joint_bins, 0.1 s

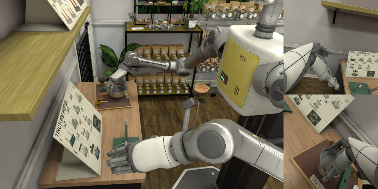R joints 6 41 5 100 53 -71 -17, 572 -497 835, 0 0 -100, 93 36 0, 99, tips 9 -6 134, 25 108 136, 7 110 135, -12 107 132. L joints 14 89 -10 135 66 -44 88, 563 310 1164, 16 -65 -74, -97 -24 0, 104, tips 9 10 133, 25 -112 135, 6 -113 135, -11 -113 131. Torso joints 774. Base. Camera 611 691 1600, -14 -82 -56, -99 15 2

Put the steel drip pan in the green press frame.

125 122 126 142 117 123 140 207 128 128 128 128 128 128 128 128 128 128 128 128 128 128 128 128 128 128 128 255 128 128 128 128 128 128 128 128 128 128 128 128 128 128 128 128
